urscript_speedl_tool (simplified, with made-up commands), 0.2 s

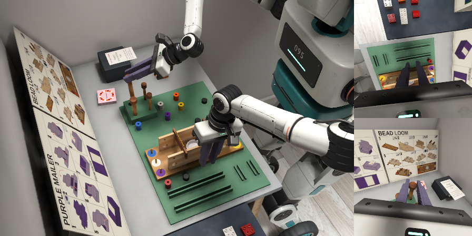R -169 928 944, -84 55 4, 7 4 100, 25. L 91 957 615, -14 99 -6, -91 -15 -39, 22. Base. Camera 1114, 0 78 63, 100 0 0

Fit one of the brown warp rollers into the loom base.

right: speedl(in_tool([0.131, -0.001, -0.193, -0.22, -0.68, 0.57]), a=5)
right: rq_move(230)
left: speedl(in_tool([0.000, 0.000, 0.000, 0.00, 0.00, 0.00]), a=5)
left: rq_move(211)
set_base([0.000, 0.000, 0.00])
